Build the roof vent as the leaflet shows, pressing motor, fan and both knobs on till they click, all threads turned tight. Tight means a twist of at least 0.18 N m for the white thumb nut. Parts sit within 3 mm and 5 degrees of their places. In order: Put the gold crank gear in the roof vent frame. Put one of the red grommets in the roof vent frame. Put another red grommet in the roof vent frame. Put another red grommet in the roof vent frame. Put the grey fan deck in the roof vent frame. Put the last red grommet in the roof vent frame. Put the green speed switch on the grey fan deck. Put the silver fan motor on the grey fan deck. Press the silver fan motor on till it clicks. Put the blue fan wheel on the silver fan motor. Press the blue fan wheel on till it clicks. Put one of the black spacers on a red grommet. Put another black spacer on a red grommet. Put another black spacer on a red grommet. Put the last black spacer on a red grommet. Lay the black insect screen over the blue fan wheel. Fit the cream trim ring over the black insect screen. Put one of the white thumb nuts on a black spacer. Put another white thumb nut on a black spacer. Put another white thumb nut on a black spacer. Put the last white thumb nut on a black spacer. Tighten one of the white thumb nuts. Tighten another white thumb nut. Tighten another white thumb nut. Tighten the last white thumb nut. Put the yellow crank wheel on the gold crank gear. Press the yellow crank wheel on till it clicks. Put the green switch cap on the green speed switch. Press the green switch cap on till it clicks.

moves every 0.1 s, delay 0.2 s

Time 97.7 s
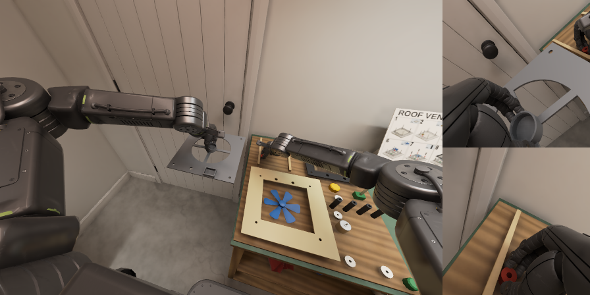C543 R550627374476597510539500592012t512526604i520551606m505549605r492534548l482534544e589561285 L488589349500600500474500403030t513483604i520439605m505441605r491464547l482465543e408534309

R520460449500496501500t502512497m500497499l500501499e545472465
R521461442500495501500t502513496i498491497e546475459
R522462440500495500500t502515496i498490497m500496499r500501499e544477454
R522463439499495500500
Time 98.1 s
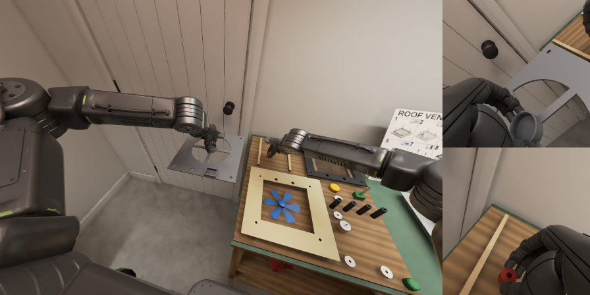C543 R554617365476596510536500593012t513525604i520551606m505549605r491535547l482534543e599555279 L488590349500600500474500403030t513483604i520439605m505441605r491464547l482465543e408534309

R522464438499495500500t502514496m500496498
R521464438499495500500
R521463439499495500500
R520460443499496500500
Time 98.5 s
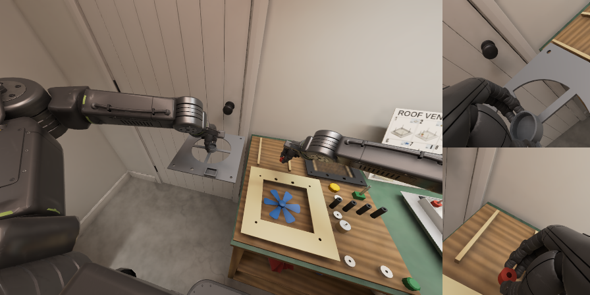C543 R562604345475596509531499595011t513526605i520551606m505549605r491536547l482535542e615546259 L488589349500600500474500403030t513483604i520439605m505441605r491464547l482465543e408534309

R517458449499496500500
R512459463e512488462
R507464477e506488476
R503475489e502491489
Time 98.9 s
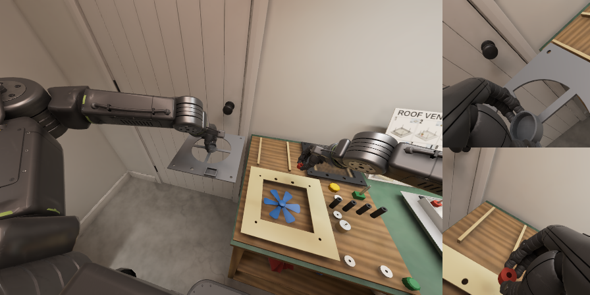C543 R568592328475596508527499596011t513526605i520551606m505549605r491536547l482535542e622544243 L488589349500600500474500403030t513483604i520439605m505441605r491464547l482465543e408534310

Re500496497
R500494498t502509497i499491497m500498499
hold
hold
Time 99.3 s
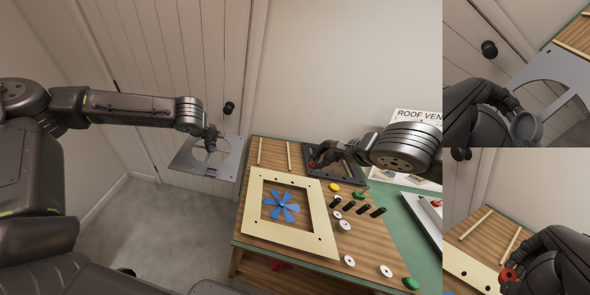C543 R569585324475597507526500596011t513526605i520551606m505549605r491536547l482535542e623542240 L488589349500600500474500403030t513483604i520439605m505441605r491464547l482465543e408534310

hold
hold
hold
Lt503464485
R499500500
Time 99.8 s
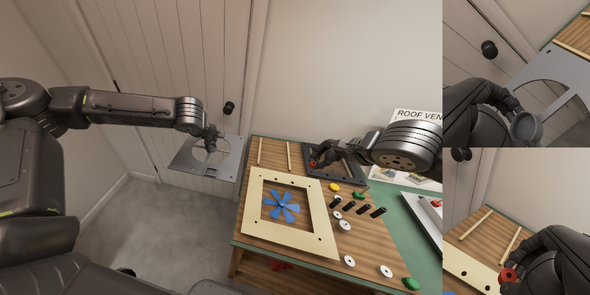C543 R569584324475597507526500597012t513525604i521550606m505549605r491536547l482535542e623542240 L488589349500600500474500403030t513483604i520439605m505441605r491464547l482465543e408534310

hold
hold
hold
R499499499
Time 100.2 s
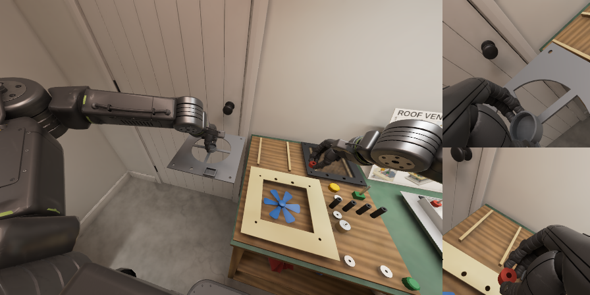C543 R569585324475597507526500597012t513525604i521550606m505549605r491536547l482535542e623542240 L488589349500600500474500403030t512483604i520439605m505441605r491464547l482465543e408534310

B499497500
B498491500
B497484500
B496477500
B494470500
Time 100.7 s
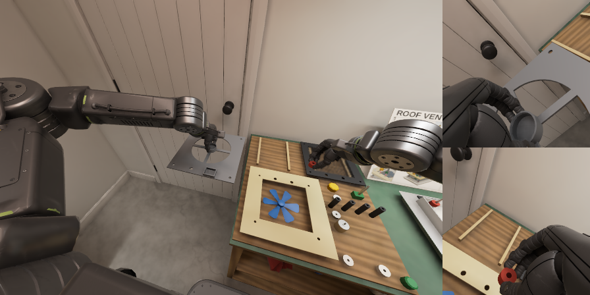C543 R569584324475597506526500596012t513525604i521550606m505549605r491536547l482535542e623541240 L489590349500600500474500403030t512483604i520439605m505441605r491464547l482465543e409534309

B493463499
B492458499
B491453499
Rm500499500 B489448500
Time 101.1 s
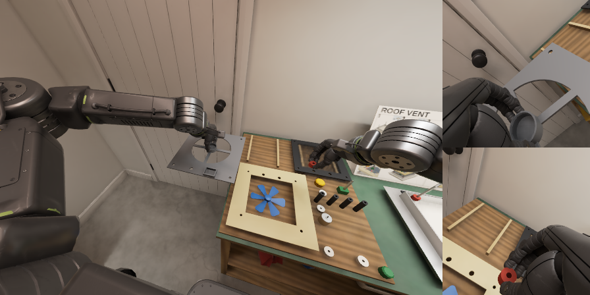C543 R569584324475597507526500596012t513525604i521550606m505549605r491536547l482535542e622541241 L489589349500600500474500403030t512483604i520439605m505441605r491464547l482465543e407534310

B488443500
B488439500
B487435499
B486432499
